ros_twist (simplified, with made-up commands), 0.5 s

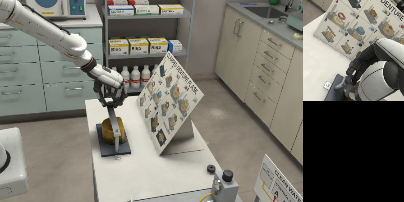R 547 164 126, -1 0 -100, 98 -18 -1, 21, tips 21 46 176, 34 89 178, 8 88 178, -15 61 80, -31 59 72. Base. Camera 225 -909 824, 37 77 -52, 91 -40 6

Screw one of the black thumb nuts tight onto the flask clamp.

twist: {linear: {x: 0.005, y: 0.004, z: 0.000}, angular: {x: 0.00, y: 0.00, z: -1.58}}
gripper: {position: 0.006}
thumb: {thumb_x: 0.000, thumb_y: 0.000, thumb_z: 0.000}
index: {index_x: 0.000, index_y: 0.000, index_z: 0.000}
middle: {middle_x: 0.000, middle_y: 0.000, middle_z: 0.000}
ring: {ring_x: 0.000, ring_y: 0.000, ring_z: 0.000}
little: {little_x: 0.000, little_y: 0.000, little_z: 0.000}
cmd_vel: {linear: {x: 0.000, y: 0.000}, angular: {z: 0.000}}
